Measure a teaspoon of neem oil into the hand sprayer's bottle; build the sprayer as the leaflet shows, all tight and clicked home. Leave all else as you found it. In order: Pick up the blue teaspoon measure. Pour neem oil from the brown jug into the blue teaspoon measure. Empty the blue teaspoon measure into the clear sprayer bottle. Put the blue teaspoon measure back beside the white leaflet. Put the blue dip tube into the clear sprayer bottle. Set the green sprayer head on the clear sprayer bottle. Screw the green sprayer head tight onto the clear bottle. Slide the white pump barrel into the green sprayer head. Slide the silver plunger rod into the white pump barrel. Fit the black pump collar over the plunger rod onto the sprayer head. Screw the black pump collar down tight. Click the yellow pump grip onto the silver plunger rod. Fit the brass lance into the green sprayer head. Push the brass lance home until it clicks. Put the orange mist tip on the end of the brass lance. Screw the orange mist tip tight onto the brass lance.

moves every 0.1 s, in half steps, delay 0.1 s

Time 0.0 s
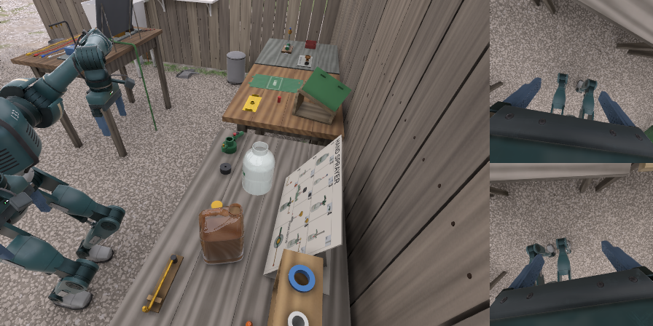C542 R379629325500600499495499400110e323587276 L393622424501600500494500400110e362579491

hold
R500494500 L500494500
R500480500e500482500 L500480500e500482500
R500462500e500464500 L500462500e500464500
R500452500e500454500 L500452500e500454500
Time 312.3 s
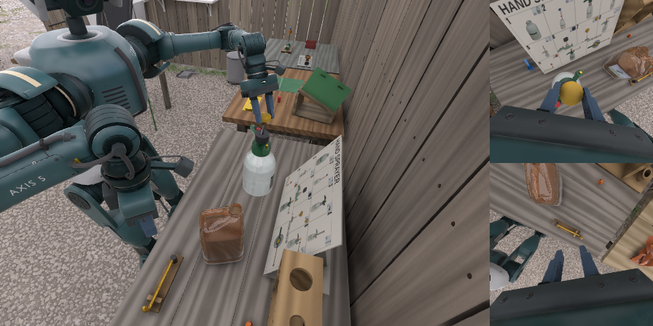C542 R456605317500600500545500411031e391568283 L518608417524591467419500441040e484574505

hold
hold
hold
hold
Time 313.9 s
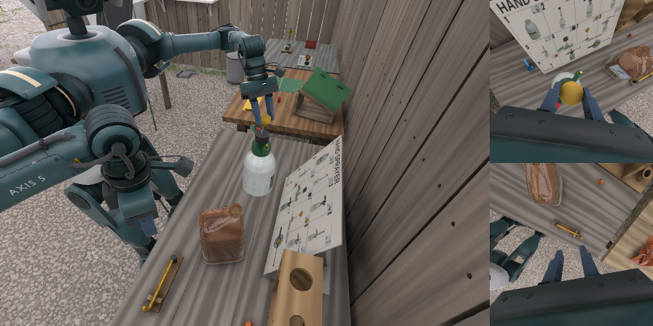C542 R456605317500600500545500411031e391568283 L518609417524591467419500441040e484574505

hold
hold
hold
hold
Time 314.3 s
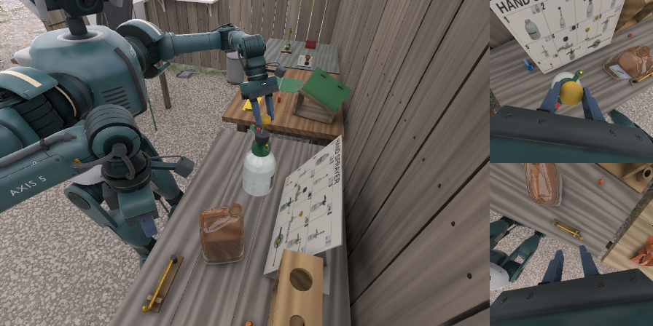C542 R456605317500600500545500411031e391568283 L518609417524591467419500441040e484574505

hold
hold
hold
L501502501
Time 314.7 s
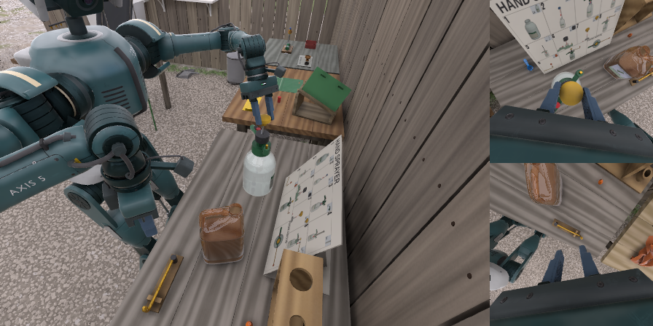C542 R456605317500600500545500411031e391568283 L518609417524591467419500441040e484574505

hold
L501504501
L500504500
L499504499
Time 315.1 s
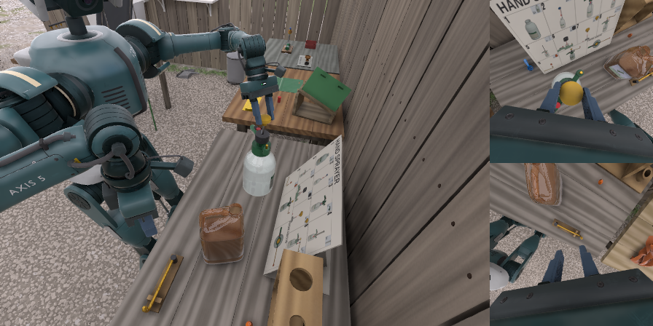C542 R456605317500600500545500411031e391568283 L518609417524591467419500441040e484574505

hold
hold
L500506497
L501504499
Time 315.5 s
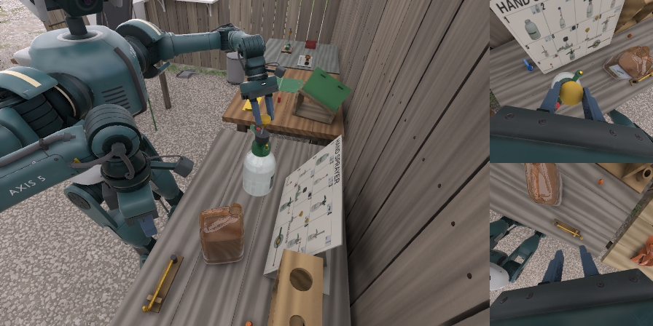C542 R456605317500600500545500411031e391568283 L518609417524591467419500441040e484574505

L503504500
L503504503
L503504503
L500504503
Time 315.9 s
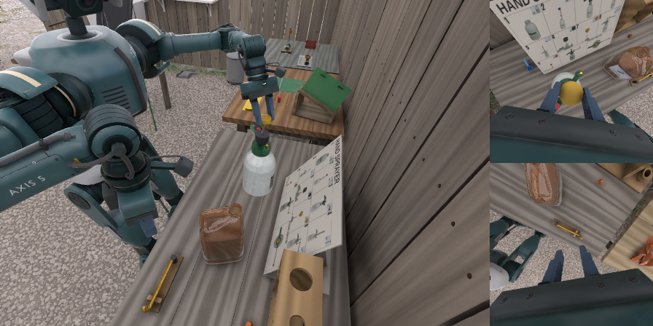C542 R456605317500600500545500411031e391568283 L518609417524591467419500441040e484574505

L497506503
hold
L497506500
L499506499
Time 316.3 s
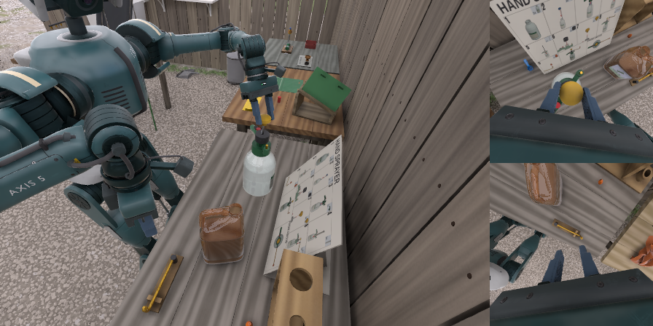C542 R456605317500600500545500411031e391568283 L518609417524591467419500441040e484574505

L501506499
hold
hold
hold
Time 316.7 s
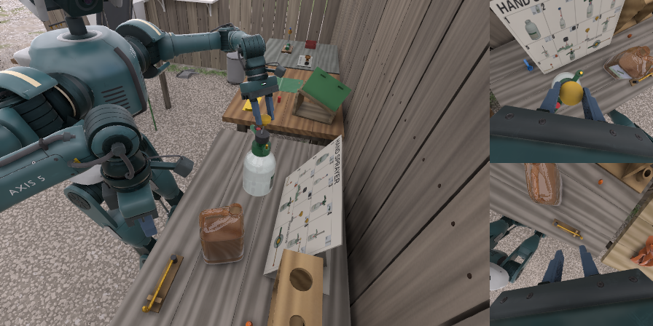C542 R456605317500600500545500411031e391568283 L518609417524591467419500441040e484574505

hold
hold
hold
hold
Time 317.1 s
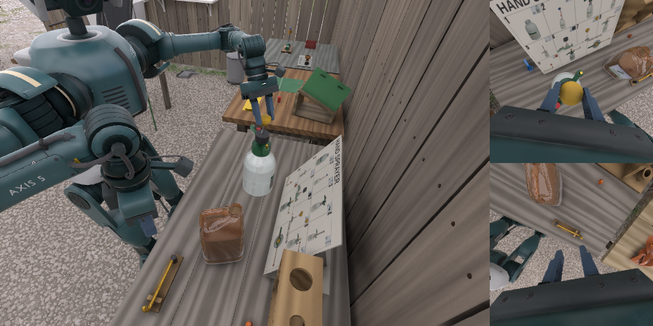C542 R456605317500600500545500411031e391568283 L518609417524591467419500441040e484574505

hold
hold
hold
hold
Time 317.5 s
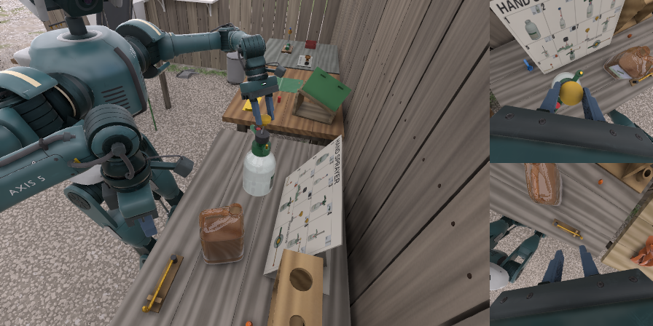C542 R456605317500600500545500411031e391568283 L518609417524591467419500441040e484574505

hold
hold
hold
hold
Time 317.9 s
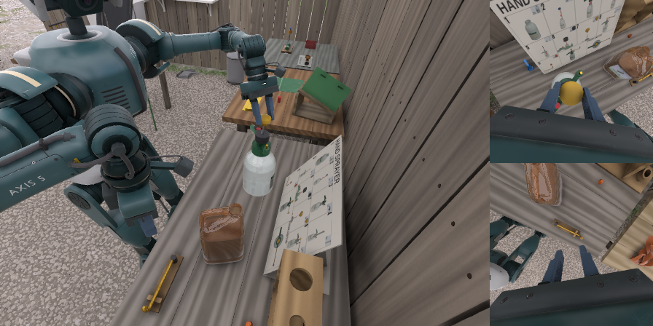C542 R456605317500600500545500411031e391568283 L518609417524591467419500441040e484574505

hold
hold
hold
hold
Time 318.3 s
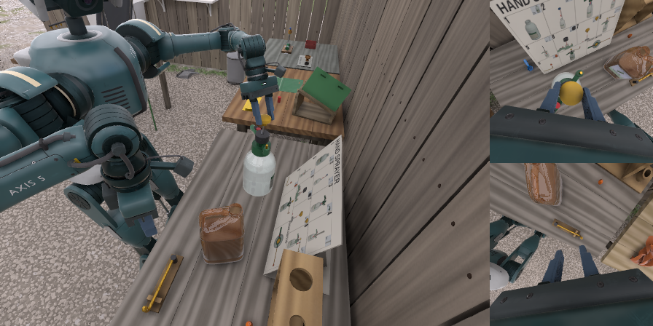C542 R456605317500600500545500411031e391568283 L518609417524591467419500441040e484574505

hold
hold
hold
hold
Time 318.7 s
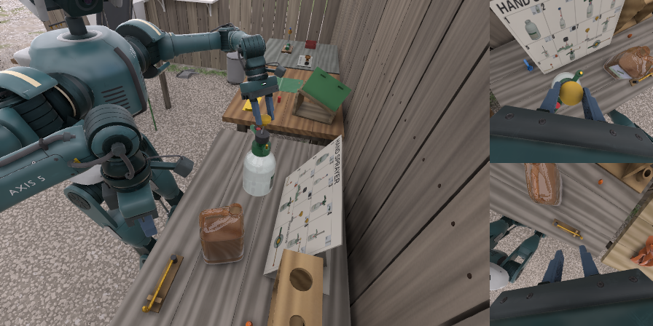C542 R456605317500600500545500411031e391568283 L518609417524591467419500441040e484574505

hold
hold
hold
hold
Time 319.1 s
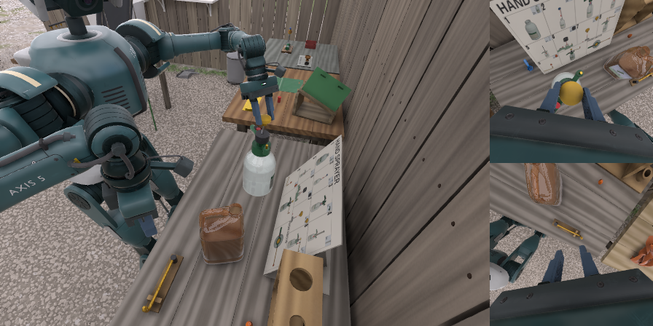C542 R456605317500600500545500411031e391568283 L518609417524591467419500441040e484574505

hold
hold
hold
hold
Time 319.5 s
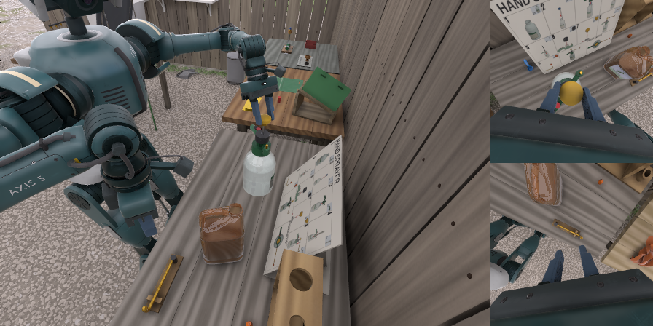C542 R456605317500600500545500411031e391568283 L518609417524591467419500441040e484574505

hold
hold
hold
hold
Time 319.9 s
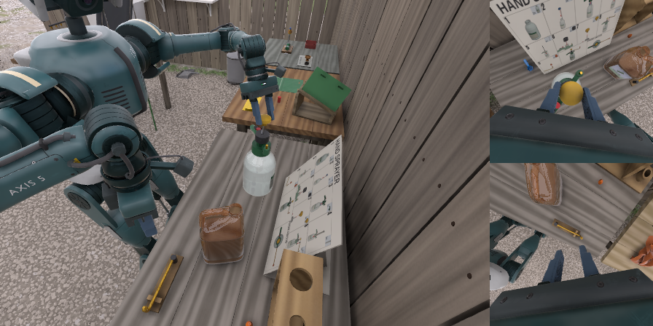C542 R456605317500600500545500411031e391568283 L518609417524591467419500441040e484574505

hold
hold
hold
hold
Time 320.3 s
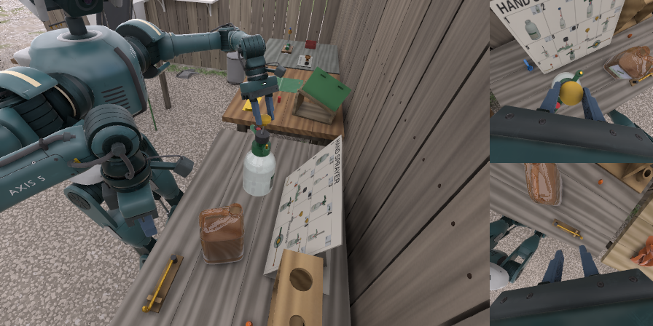C542 R456605317500600500545500411031e391568283 L518609417524591467419500441040e484574505

hold
hold
hold
hold
